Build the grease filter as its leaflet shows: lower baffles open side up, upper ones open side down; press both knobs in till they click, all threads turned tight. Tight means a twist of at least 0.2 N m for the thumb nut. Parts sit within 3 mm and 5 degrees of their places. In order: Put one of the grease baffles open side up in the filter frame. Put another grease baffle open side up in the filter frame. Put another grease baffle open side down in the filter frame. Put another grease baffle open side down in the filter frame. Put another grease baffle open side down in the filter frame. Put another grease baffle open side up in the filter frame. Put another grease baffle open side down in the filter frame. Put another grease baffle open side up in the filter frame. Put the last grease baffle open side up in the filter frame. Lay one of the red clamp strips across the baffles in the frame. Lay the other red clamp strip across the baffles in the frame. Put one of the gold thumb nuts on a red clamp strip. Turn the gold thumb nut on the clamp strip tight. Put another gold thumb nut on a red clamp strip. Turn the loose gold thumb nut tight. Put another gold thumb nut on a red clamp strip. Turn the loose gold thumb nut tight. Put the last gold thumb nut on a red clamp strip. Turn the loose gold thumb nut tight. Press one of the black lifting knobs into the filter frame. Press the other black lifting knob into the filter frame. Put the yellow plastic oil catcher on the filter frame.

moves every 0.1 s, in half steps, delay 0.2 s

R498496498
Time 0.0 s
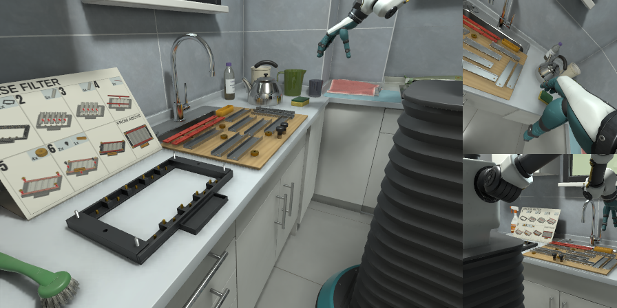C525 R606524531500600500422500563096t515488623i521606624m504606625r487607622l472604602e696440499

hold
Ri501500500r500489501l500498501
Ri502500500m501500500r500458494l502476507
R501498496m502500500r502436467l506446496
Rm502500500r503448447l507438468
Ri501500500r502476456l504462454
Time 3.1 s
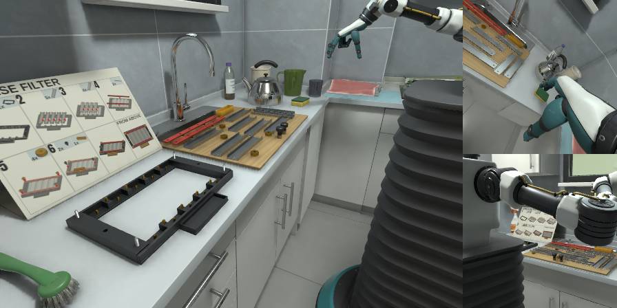C525 R619527539501600503412500548096t515488623i524605624m506606625r490540567l479539560e712501499

R472502472496476501500
R473500474498478502500
R477500479500482502500
R482498481500486500500
R488498486500490500500
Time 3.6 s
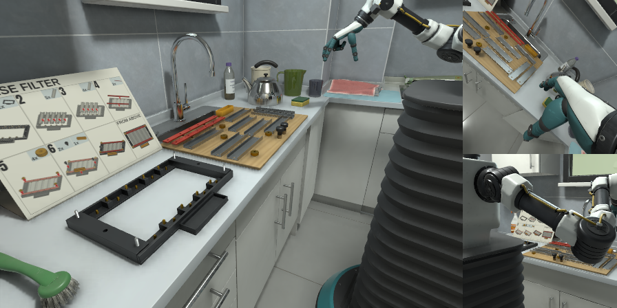C525 R613528533500600500405500530096t515488623i524605624m506606625r490540567l479539560e702516498

hold
hold
R498496498
hold
hold
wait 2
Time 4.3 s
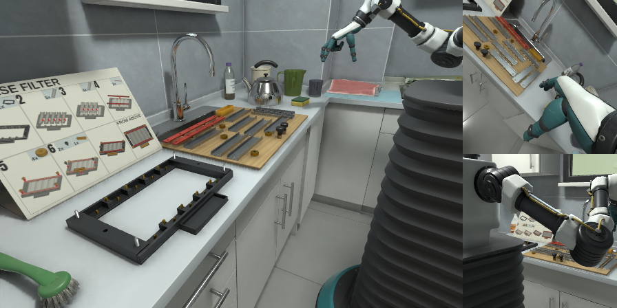C525 R611528531500600500403500525096t515488623i524605624m506606625r490540567l479539560e698520498

R497494495
hold
R497494495
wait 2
R502510500500490500500t500502501i500497501m500498500
R506524503500482500500t500512501i500485501m500488500
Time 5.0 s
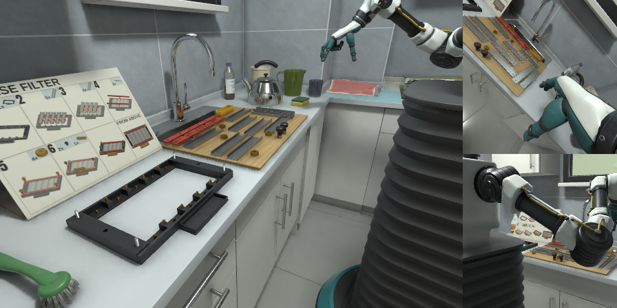C525 R611528531500600500403500525096t515488623i524605624m506606625r490540567l479539560e697520498

R511542506500472500500t500511501
R513552508500466500500t500513501i500489500m500488500
R515558510500460500500t500512500i500490500m500488500
R515560510500460500500t500512500i500489500m500488500
R515560508500460500500t500511500i500489500m500488500
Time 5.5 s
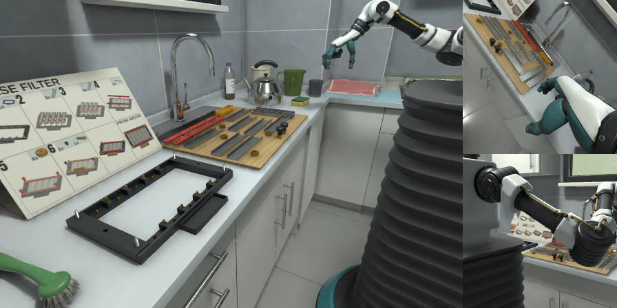C525 R613537532500600500400500506075t515501625i524590626m506593625r490540567l479539560e701518497

R515560508500460500500t500511500i500489500m500488500
R515560510500460500500t500510500i500488500m500488500
R517560510500458500500t500509500i500487500m500488500
R517560510500460500500t500510500i500487500m500488500
R515558508502460500500t500510500i500494500m500489500
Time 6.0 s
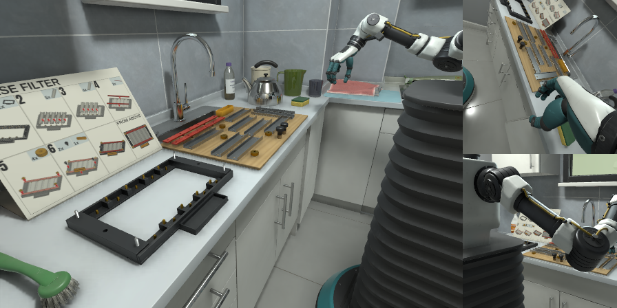C525 R617552535500600500404500472039t515519625i524571626m506573625r490540567l479539560e699523495

R515558508502460500500t500510500i500496500m500494500
R515554508502462498500t500504499i500496499m500497499r500500499l500500499
R513544508500470498500t501514496i499491497m500493497r500500497l500500498
R509532505500478500500t500504499i500498499m500498499r500500499l500501500
R506516501500488500500t501511497i499496498m500495498r500500498l500501499
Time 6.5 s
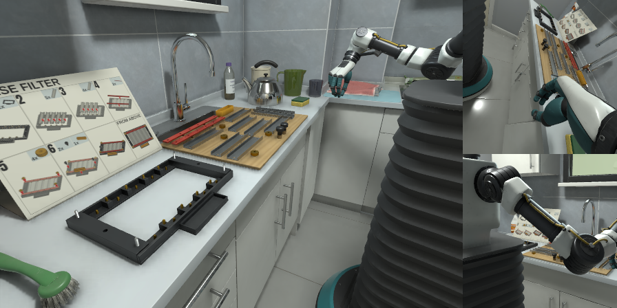C525 R621567538500600500418500443015t515531624i524560625m506561625r490540566l479539560e689530494

Rt499495502i501505502m500503502r500500501l500500501
hold
hold
Ri500501500
hold
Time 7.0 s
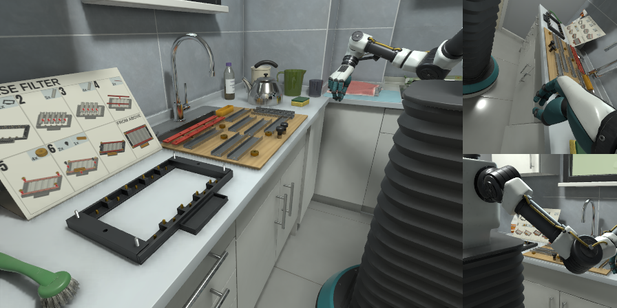C525 R622570539500600500422500437011t515534624i524560626m506560625r490540566l479539559e685532493

R500496498
hold
R502496498
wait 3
B500500501
B504500509
B511500523
B519500540
B525501555
